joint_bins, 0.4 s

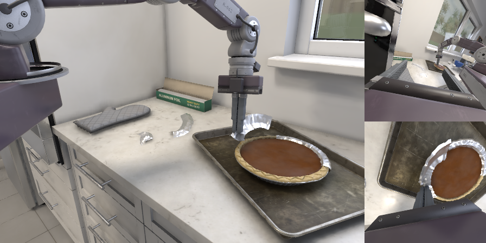R joints 61 73 50 -11 67 -27, 252 -621 87, -24 5 -97, -47 -88 7, 2. L joints 29 52 117 70 89 17, 387 88 283, 16 -98 -7, -98 -17 12, 110. Torso joints 838. Camera -392 -475 375, 93 1 -38, 0 -100 -3

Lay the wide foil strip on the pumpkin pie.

129 137 122 127 125 128 0 128 128 128 128 128 128 255 128
